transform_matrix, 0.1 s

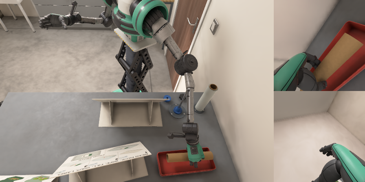R 449 -80 489, 36 93 11, 84 -38 39, 96, tips 15 -12 123, 21 106 124, 4 106 125, -13 107 122, -28 104 102. L 122 822 76, -34 7 -94, -50 -86 11, 36, tips 16 -21 124, 24 -72 125, 6 -73 125, -10 -43 56, -22 -42 51. Base. Camera 538 835 987, -36 -48 -80, -83 55 4
right matrix: -0.407 0.839 0.361 0.449 0.049 -0.375 0.926 -0.080 0.912 0.394 0.112 0.489; gripper: 0.096; thumb: 0.015 -0.012 0.123; index: 0.021 0.106 0.124; middle: 0.004 0.106 0.125; ring: -0.013 0.107 0.122; little: -0.028 0.104 0.102
left matrix: 0.799 -0.497 -0.338 0.122 -0.505 -0.860 0.071 0.822 -0.327 0.114 -0.938 0.076; gripper: 0.036; thumb: 0.016 -0.021 0.124; index: 0.024 -0.072 0.125; middle: 0.006 -0.073 0.125; ring: -0.010 -0.043 0.056; little: -0.022 -0.042 0.051
base: 0.000 0.000 0.000

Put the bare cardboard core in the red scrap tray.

right matrix: -0.407 0.839 0.361 0.449 0.049 -0.375 0.926 -0.079 0.912 0.394 0.112 0.489
left matrix: 0.799 -0.498 -0.337 0.122 -0.505 -0.860 0.073 0.822 -0.326 0.112 -0.939 0.048; gripper: 0.021; thumb: 0.020 -0.065 0.105; index: 0.021 -0.048 0.117; middle: 0.005 -0.050 0.117; ring: -0.010 -0.042 0.056; little: -0.021 -0.041 0.052
